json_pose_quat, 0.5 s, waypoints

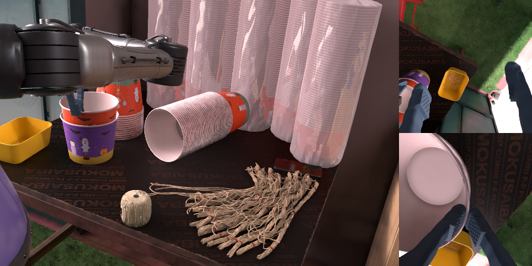R 541 -331 185, 6 -4 -100, -86 50 -7, 3. L 444 -29 447, 0 0 -100, 0 100 0, 100. Camera -610 -257 659, 84 -33 -42, -33 -94 8
{"right": {"position": [0.541, -0.331, 0.185], "rotation": [0.016, -0.500, 0.865, -0.030], "gripper": 0.003}, "left": {"position": [0.444, -0.029, 0.447], "rotation": [0.000, 0.000, -1.000, 0.000], "gripper": 0.100}}

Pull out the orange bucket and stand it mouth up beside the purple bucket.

{"right": {"position": [0.522, -0.329, 0.301], "rotation": [0.016, -0.500, 0.865, -0.031], "gripper": 0.000}}
